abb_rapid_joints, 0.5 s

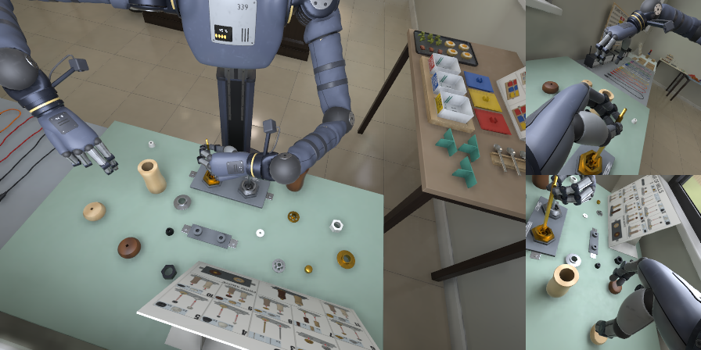R joints 114 79 -120 114 105 -47 -22, 471 -302 193, 0 0 -100, 64 77 0, 68, tips 15 5 124, 24 88 125, 7 88 125, -10 40 66, -22 39 59. L joints 39 21 -44 90 108 -73 0, 411 -48 177, -75 -49 -44, -49 86 -11, 0, tips 16 -42 124, 22 -59 124, 5 -55 122, -10 -41 66, -21 -39 59. Torso joints 769. Base. Camera 847 41 711, -55 8 -83, 1 100 9
T_ROB_R: MoveAbsJ [113.6,78.7,-120.4,113.7,104.5,-46.5,-22.4], vmax, fine, tool0;
T_ROB_R: g_MoveTo 68.1;
T_ROB_R: Set_thumb [15.0,5.0,124.3];
T_ROB_R: Set_index [23.7,88.1,125.4];
T_ROB_R: Set_middle [6.7,88.2,125.4];
T_ROB_R: Set_ring [-9.7,40.2,65.8];
T_ROB_R: Set_little [-21.6,39.2,59.2];
T_ROB_L: MoveAbsJ [38.6,21.0,-43.6,89.8,107.7,-73.2,0.2], vmax, fine, tool0;
T_ROB_L: g_MoveTo 0.3;
T_ROB_L: Set_thumb [15.7,-41.9,123.6];
T_ROB_L: Set_index [21.6,-59.1,124.0];
T_ROB_L: Set_middle [4.6,-55.3,122.2];
T_ROB_L: Set_ring [-9.8,-40.6,65.8];
T_ROB_L: Set_little [-20.9,-38.7,59.4];
Set_torso [769.5];
Set_base [0.0,0.0,0.0];

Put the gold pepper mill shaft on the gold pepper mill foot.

T_ROB_R: MoveAbsJ [113.7,78.7,-120.5,113.7,104.5,-46.5,-22.4], vmax, fine, tool0;
T_ROB_R: g_MoveTo 68.4;
T_ROB_R: Set_thumb [15.1,5.0,124.3];
T_ROB_R: Set_index [23.7,88.6,125.3];
T_ROB_R: Set_middle [6.6,88.4,125.5];
T_ROB_R: Set_ring [-9.7,40.2,65.7];
T_ROB_R: Set_little [-21.0,38.9,58.4];
T_ROB_L: MoveAbsJ [37.0,21.3,-43.2,89.9,107.5,-72.7,-2.7], vmax, fine, tool0;
T_ROB_L: g_MoveTo 0.0;
T_ROB_L: Set_thumb [15.2,-52.5,119.5];
T_ROB_L: Set_index [21.4,-55.1,122.4];
T_ROB_L: Set_middle [4.8,-49.3,119.1];
T_ROB_L: Set_ring [-9.9,-40.5,65.5];
T_ROB_L: Set_little [-20.6,-38.6,59.4];
Set_base [0.1,0.0,0.0];
